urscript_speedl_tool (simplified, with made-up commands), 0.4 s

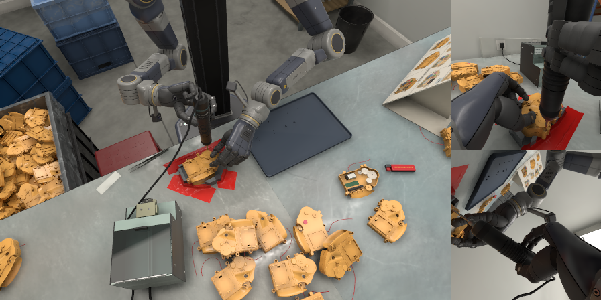R -82 559 429, 54 -11 -84, 84 0 54, 32, tips 15 25 124, 23 71 125, 6 72 125, -10 43 56, -22 42 51. L -63 683 377, -71 66 -26, -3 34 94, 13, tips 15 -27 124, 15 -67 125, 6 -43 74, -10 -41 67, -21 -39 60. Base. Camera 738, -4 86 51, 100 4 0

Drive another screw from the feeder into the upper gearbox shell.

right: speedl(in_tool([0.005, 0.000, 0.001, 0.00, 0.00, 0.00]), a=5)
right: rq_move(210)
right: set_thumb([0.003, 0.010, -0.007])
right: set_index([-0.002, -0.007, -0.004])
right: set_middle([0.001, -0.007, -0.004])
right: set_ring([0.000, 0.000, 0.000])
right: set_little([0.000, 0.000, 0.000])
left: speedl(in_tool([0.000, 0.000, 0.000, 0.00, 0.00, 0.00]), a=5)
left: rq_move(206)
left: set_thumb([0.000, 0.000, 0.000])
left: set_index([0.000, 0.000, 0.000])
left: set_middle([0.000, 0.000, 0.000])
left: set_ring([0.000, 0.000, 0.000])
left: set_little([0.000, 0.000, 0.000])
set_base([0.000, 0.000, 0.000])
